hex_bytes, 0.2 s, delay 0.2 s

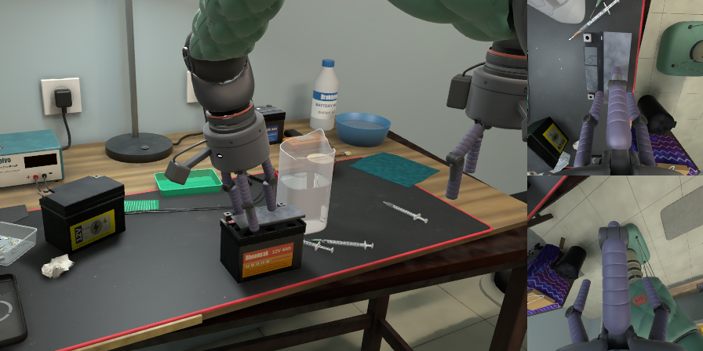R 288 262 594, 0 100 0, 88 0 48, 102. L 6 356 692, 24 96 14, 83 -13 -54, 43. Camera 468, 2 40 92, 100 -6 0

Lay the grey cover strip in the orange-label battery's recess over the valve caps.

8008008008008008000017FE807812800800800AA1
